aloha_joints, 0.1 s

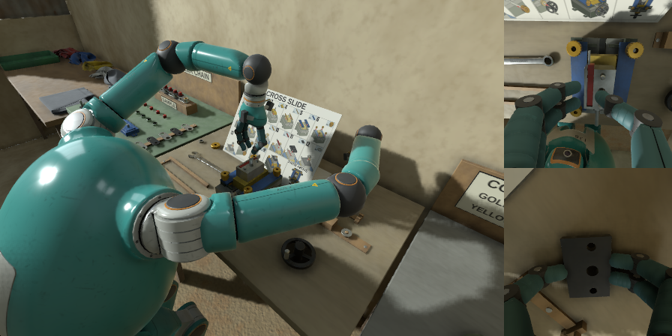R joints 105 60 -73 55 -87 88 -128, 655 -334 841, 0 0 -100, 84 -54 0, 44, tips 0 -31 131, 12 30 132, -12 30 132. L joints 145 31 -83 84 -60 94 -8, 418 -80 1031, -1 7 -100, -3 -100 -7, 17, tips 0 17 145, 12 -16 147, -12 -16 146. Torso joints 378. Base. Camera -59 -533 1453, 58 54 -61, 69 -72 2
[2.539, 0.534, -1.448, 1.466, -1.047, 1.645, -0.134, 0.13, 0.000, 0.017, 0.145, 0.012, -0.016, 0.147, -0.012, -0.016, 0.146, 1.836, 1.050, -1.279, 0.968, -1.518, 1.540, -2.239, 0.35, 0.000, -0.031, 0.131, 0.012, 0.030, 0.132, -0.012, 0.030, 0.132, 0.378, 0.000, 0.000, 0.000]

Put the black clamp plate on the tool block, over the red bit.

[2.539, 0.533, -1.448, 1.465, -1.048, 1.646, -0.135, 0.13, 0.000, 0.018, 0.145, 0.012, -0.016, 0.146, -0.012, -0.017, 0.146, 1.833, 1.049, -1.281, 0.967, -1.520, 1.536, -2.239, 0.23, 0.000, -0.015, 0.124, 0.012, 0.016, 0.126, -0.012, 0.016, 0.126, 0.378, 0.000, 0.000, 0.000]
